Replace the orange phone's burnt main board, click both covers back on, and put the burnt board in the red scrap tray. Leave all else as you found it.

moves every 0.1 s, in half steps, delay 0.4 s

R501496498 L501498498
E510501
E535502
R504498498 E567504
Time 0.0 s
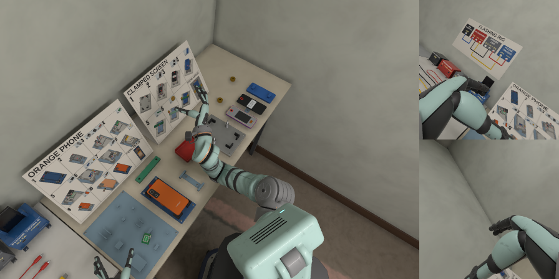C559 R496673397429500570566466567080t513490603i518589604m503590605e530751366 L446720281474509596596508525080t513510603i518411604m503411605e509773205

E591506
E598507
E584506
E554504
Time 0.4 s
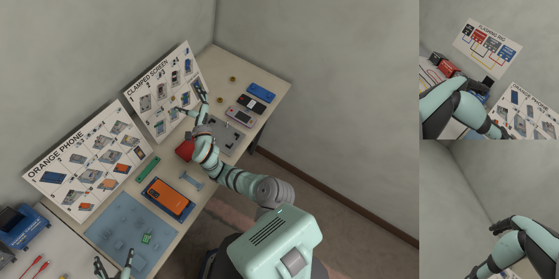C559 R496673397429500570566466567080t513490603i518589604m503590605e530751366 L445720281474510596596508525080t513510603i518411604m503411605e509773205

hold
hold
hold
hold
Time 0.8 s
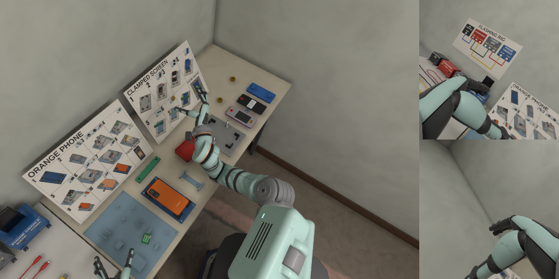C559 R496673397429501570566466567080t513490603i518589604m503590605e530751366 L445720281474510596596508525080t513510603i518411604m503411605e509773205

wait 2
R504494498 L504494498
R505482497e497490490 L504482498e524498535
R505466497501500502500e498476479 L504464498501500502500e548484565
R505454497e503464474 L505452497e552466568
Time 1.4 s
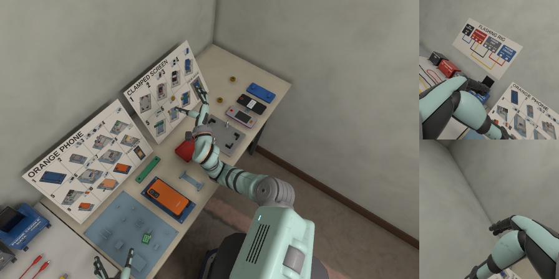C559 R496673397429500570566466567080t513490603i518589604m503590605e530751366 L445720281474510596596508525080t513510603i518411604m503411605e509773205

R505452497e504458478 L505452497e544456561
R501456497e508462480 L502458499e537454551
R497470499e513472482 L498472501e535458538
R496488500499500498500e511488486 L497490499499500498500e530476532
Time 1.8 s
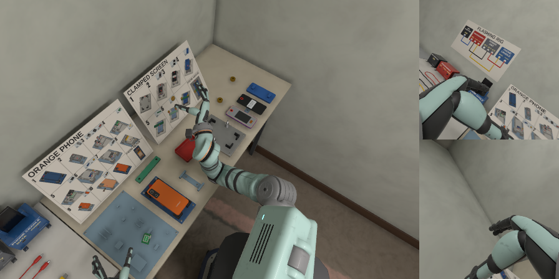C559 R497666397429500570566466567080t513490603i518589604m503590605e529746362 L446713281474509596596509525080t513510603i518411604m503411605e516770216

R497498499e503500492 Le515492521
R499498498e496502497
hold
hold
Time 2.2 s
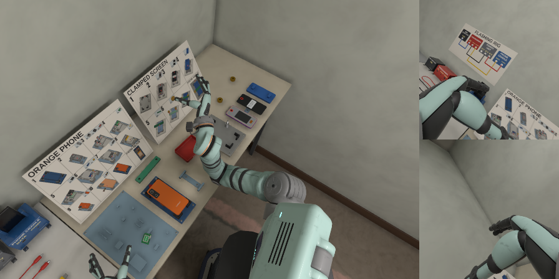C559 R497660397429500570566466567080t513490603i518589604m503590605e531740358 L446707281474509596597508525080t513510603i518411604m503411605e524761225

hold
Le491502487
Le484502477
hold
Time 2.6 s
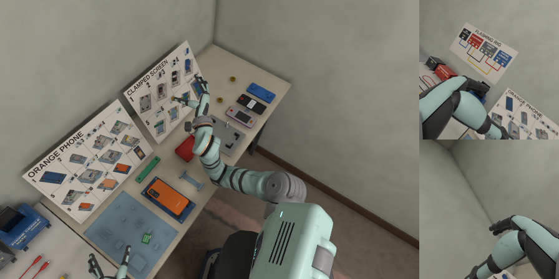C559 R496660397429501570566466567080t513490603i518589604m503590605e531740358 L445707281474510596596508525080t513510603i518411604m503411605e525761226

hold
hold
hold
B500498500
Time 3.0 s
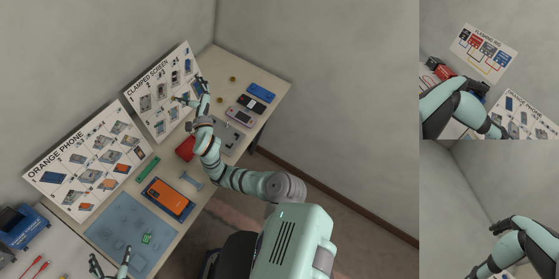C559 R496660397429501570566466567080t513490603i518589604m503590605e531740358 L446707281474510596596508525080t513510603i518411604m503411605e523762223

B499491498
B497480495
B495470493
B493460491
B492452489
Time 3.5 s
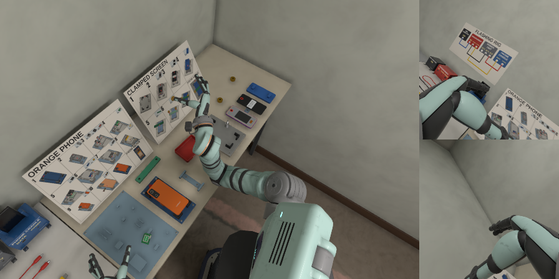C559 R497660398429500570566465567080t513490603i518589604m503590605e532740360 L446707281475509596597508525080t513510603i518411604m503411605e524762225

L505496504 B491445488
B491440486
B490437485
B490436485
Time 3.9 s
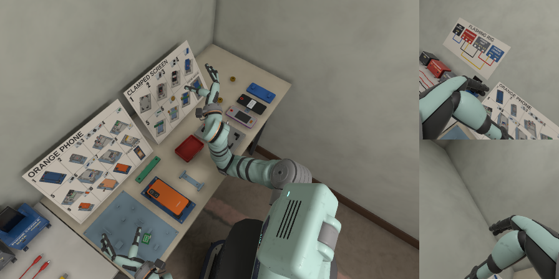C559 R509660416431501572568466565080t513490603i518589604m503590605e542740376 L455707301477510597597508522080t513510603i518411604m503411605e530762241

B490437486
B490440486
B491444487
B492450489
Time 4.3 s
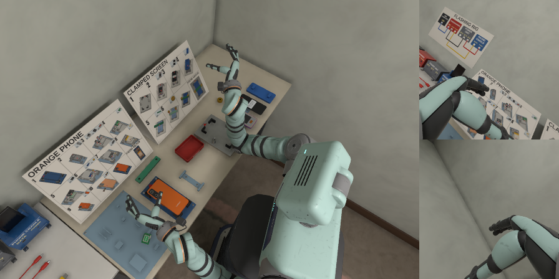C559 R528660443434501575570466562080t513490603i518589604m503590605e560740402 L469707331481510598598508518080t513510603i518411604m503411605e542762268

B493458491
B495467493
B497478495
B498489497
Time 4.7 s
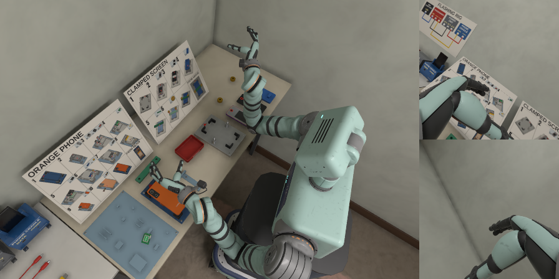C559 R547661468437501578573466559080t513490603i518589604m503590605e576740424 L484707358485510598599508514080t513510603i518411604m503411605e554762291

hold
hold
hold
hold
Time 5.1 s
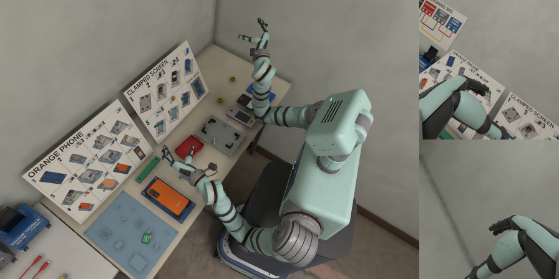C559 R555661478438501579574466558080t513490603i518589604m503590605e584740434 L490707369487510599599508512080t513510603i518411604m503411605e559762301

hold
hold
hold
hold
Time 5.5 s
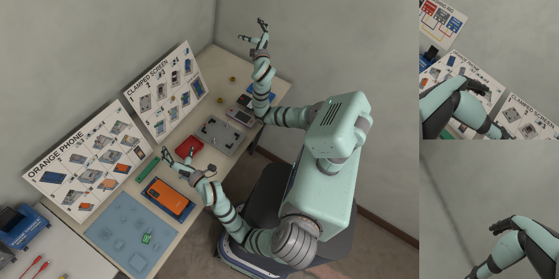C559 R555660477438500579574466558080t513490603i518589604m503590605e584740434 L489707368487509599599508512080t513510603i518411604m503411605e559762301

hold
Li499500500m500507500
Li497500500m500525495
Li496500500m501545478
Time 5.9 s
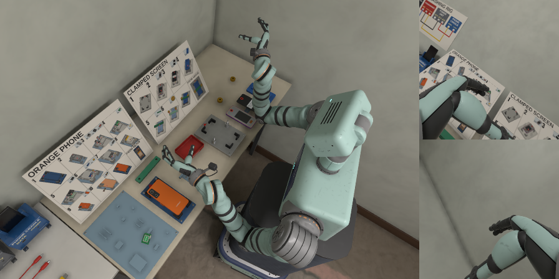C559 R555660477438501579574466558080t513490603i518589604m503590605e584740434 L490707368487510599599508512080t513510603i518411604m503411605e559762301

Li496500500m502544461
Lm501527463
Lm500508480
Lm501501493
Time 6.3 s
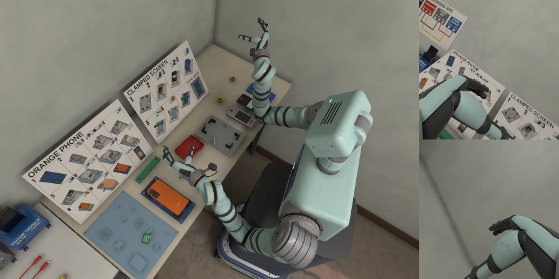C559 R555660477438501579574466558080t513490603i518589604m503590605e584740434 L490707368487510599599508512074t513510603i515411604m504437600e559762301

Lm500501497
L501496494499498498500t500497501i500503501
L496496483495494496500t500492501i500508498e486498493
L488498472490488492500t500489497i500512493e469498480
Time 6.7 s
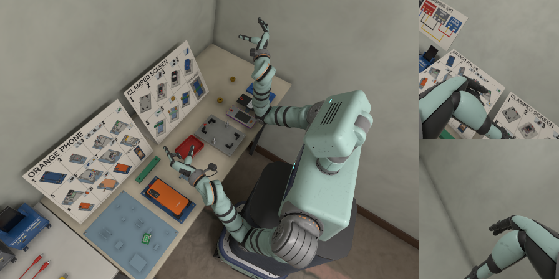C559 R555660477438501579574466558080t513490603i518589604m503590605e584740434 L490707368487510599599508512060t513511603i513412604m505463565e559762301

L479500451485482488500t500488493i500512489e457494471
L471500435481478486500t500489488i500510488e447490461
L466504424480478485500t500490489i500510493e438486443
L460510416480476485500t501489492i501510496e441482434
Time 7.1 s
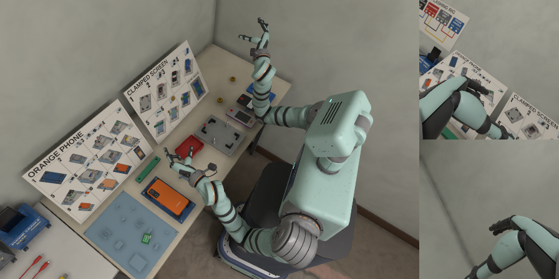C559 R555660477438501579574466558080t513490603i518589604m503590605e584740434 L488707365483514597598505517047t513503604i513422603m505464562e556762299

L458518413478476486500t501489496i501508499e459486450
L460522416478476486500t500496499i501504499e479490473
L462528419480476485500t501488497i502510496m500500498e488494482
L462532422480476485500t500499500i500501500m500499500
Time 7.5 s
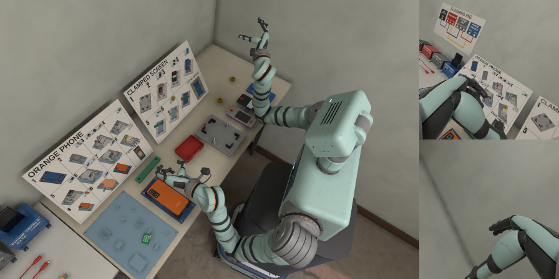C559 R555660477438501579574466558080t513490603i518589604m503590605e584740434 L480710349469531590594498533027t513489592i513435592m505464562e543759287

L462536422478476486500
L460540423478476486500t500499500i500502500m501500500
L462544426479476483500t500501500i500498501m500500501e495496479
L464548428479476483500e496494476
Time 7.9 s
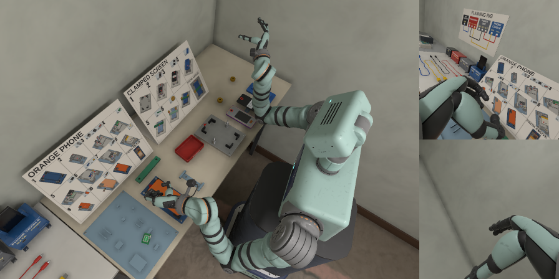C559 R555660477438501579574466558080t513490603i518589604m503590605e584740434 L470717330458548577586494550012t514479590i515444589m505464561e540757282

L465552430478476486500e497496478
L467552433478476486500e497498481
L471548440478474486500e492496488
L476542451481476486500e491494497
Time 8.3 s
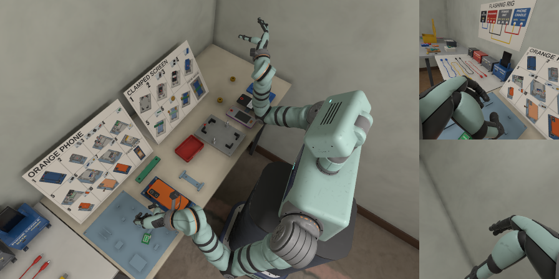C559 R555660477438500579574466558080t513490603i518589604m503590605e584740434 L460728313453565560575494565016t514481590i514441591m505463562e539756277

L482532466482482488500e491494504
L488518479487486492500e490494507
L498506489
L501500497497498499500
